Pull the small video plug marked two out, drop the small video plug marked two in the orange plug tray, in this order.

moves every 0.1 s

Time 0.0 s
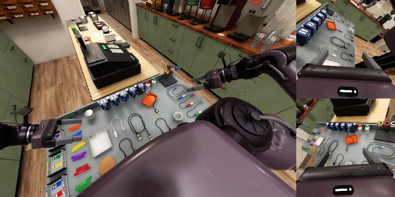C553 R555586339426563523548527583110e615553248 L431599287582548531552459425110e382564189

R500499499500500500495 L500499499
R498501502
R494504506501501500485
R487508514501503499500
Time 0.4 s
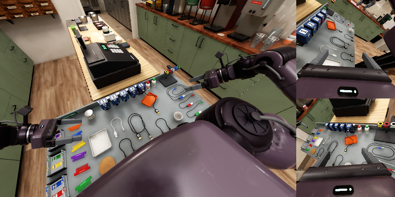C553 R553587341426563523549527583103e616553249 L431599287582548530552459425110e382564189

R479513521502504498482
R470517526503506498500e502512522 L500500499
R464519527504509497490e502513526
R460519525505510496500e501511529
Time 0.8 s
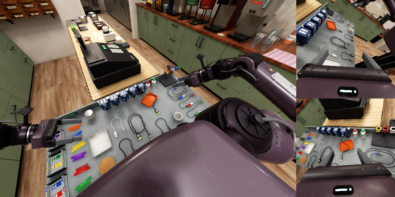C553 R541595352431564532557522579075e617557259 L431599287582548530552459425110e382564189

R457519521505511496490
R455519517506512497500
R455520514506512496490
R455520512506512496500e494496552
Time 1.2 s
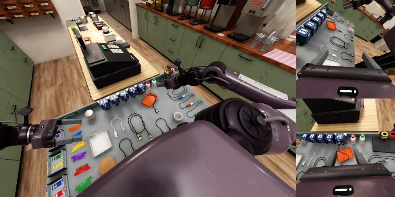C553 R521604361441565548571512570055e617558276 L431599287582548530552459425110e382564189

R455521510505511497490
R459523507505510497500
R465525506505509497493e473475567
R471527505504508497500e467477563
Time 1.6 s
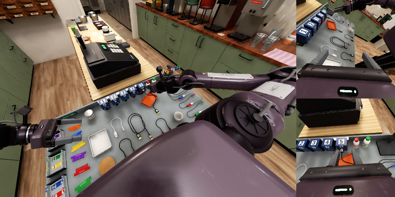C553 R503614365453564561581504558038e609550303 L431598287582548530552459425110e382564189

R475528504502506498500
R482524506502504499500
R489524505502503499500
R493520505e481504518
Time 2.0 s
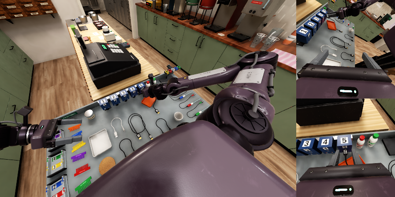C553 R494627368460563566585500552038e596548321 L431599286582548530552459425110e382564189

R496516504
R498512502
R498506502
R500504500
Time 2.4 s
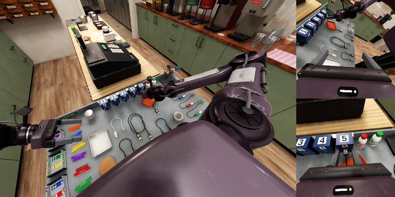C553 R493632370459563566585500552038e592549324 L431599286582548530552459425110e382564189

R500501499
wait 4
R501499499
hold
R501499498
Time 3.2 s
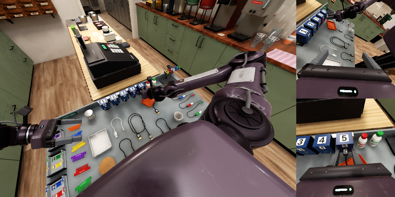C553 R493632370459563566585500552038e592549324 L431599286582548530552459425110e382564189

hold
R501499499
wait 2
R499499500
R499499501500500500462
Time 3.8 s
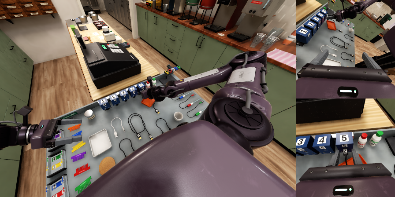C553 R493632370459563566585500552038e592549325 L431599286582548530552459425110e382564189

R499499501
hold
hold
hold
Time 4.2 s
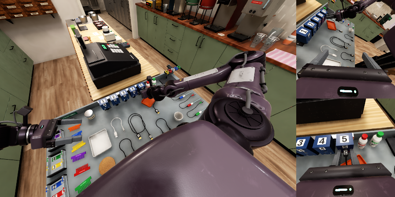C553 R493632370459563566585500552020e592549325 L431599286582548530552459425110e382564189

hold
hold
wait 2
R502499497
R503499495
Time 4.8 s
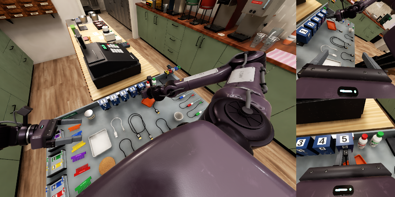C553 R493632370459563566585500552014e592549324 L431599286582548530552459425110e382564188

R504499493
R506499490
R508499487
R508499486
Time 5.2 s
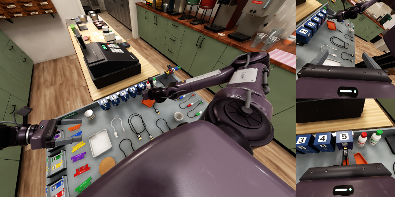C553 R495632367459563566585500552014e594549323 L431599286582548530552459425110e382564188

R506499490
R503501495
R501501498
L500500500
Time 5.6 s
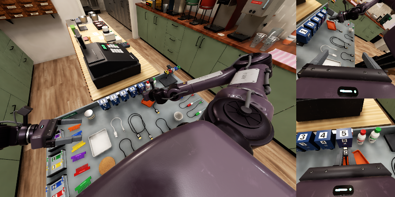C553 R496632365459563566585500552014e595549322 L431599286582548530552459425110e382564189

hold
hold
hold
hold
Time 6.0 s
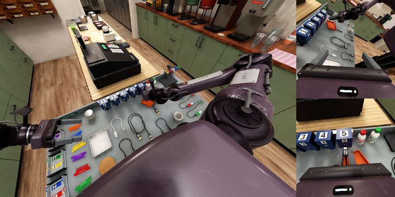C553 R496632365459563566585500552014e595549322 L431599286582548530552459425110e382564189

R504500498499501500500
R508502496499503500500
R512508494498506499500
R514514493497508498500
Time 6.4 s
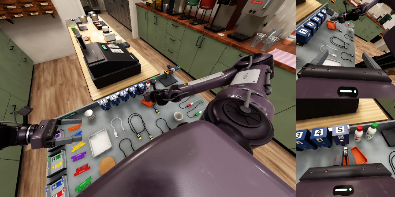C553 R500634364464565567589501546014e596550321 L431599286582548530552459425110e382564189

R513518494497510498500
R510520496497511498500
R507520498496510499500
R505519498497508499500
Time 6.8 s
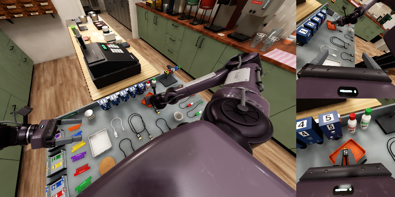C553 R504643363476569568595501532014e591551325 L431599286582548530552459425110e382564189

R504517497498506499500
R502514497499504499500
R501509499
R501505499
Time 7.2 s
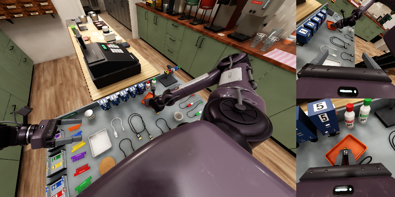C553 R504649362480571568596500528014e586554329 L431599286582548530552459425110e382564189

R501502499
hold
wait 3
R501499499500500500516
hold
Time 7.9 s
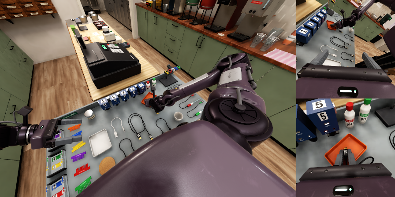C553 R504649362480571568596500528014e586554329 L431599286582548530552459425110e382564189

hold
hold
hold
hold
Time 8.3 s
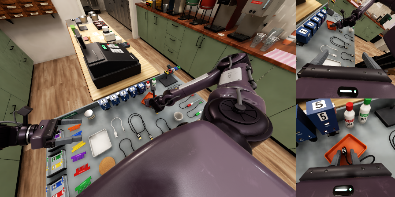C553 R504649362480571568596500528030e586554329 L431599286582548530552459425110e382564189

hold
R501495498
R501489498
R502481496
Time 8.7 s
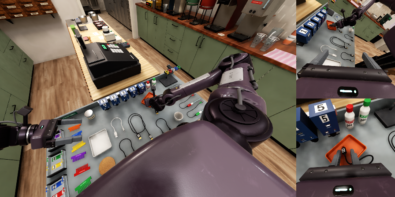C553 R504648362480571568596500528030e587553328 L431599286582548530552459425110e382564189

R502473493500500500527
R504466488
R506463484500500500540
R506467482500500500540
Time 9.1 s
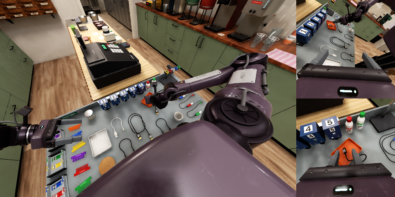C553 R505635358480571568596500528040e594550323 L431599286582548530552459425110e382564189

R505474483500500500540
R504483488500501500540
R503491492500501500534
R502496496
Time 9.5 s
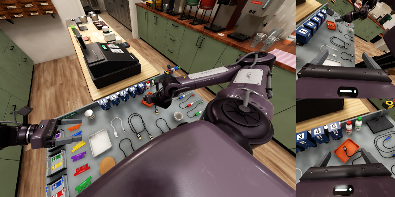C553 R507625352480571568596501528104e595549322 L431599286582548530552459425110e382564189

hold
hold
hold
hold
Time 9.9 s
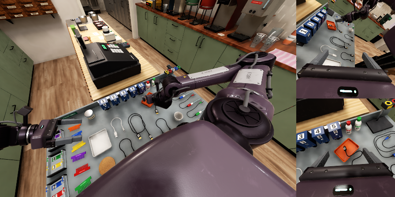C553 R507624352480571568596500528110e595549322 L431599286582548530552459425110e382564189

hold
hold
hold
hold
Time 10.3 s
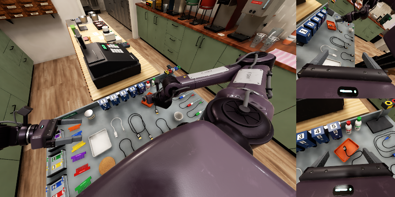C553 R507624352480571568596500528110e595549322 L431599286582548530552459425110e382564189

done
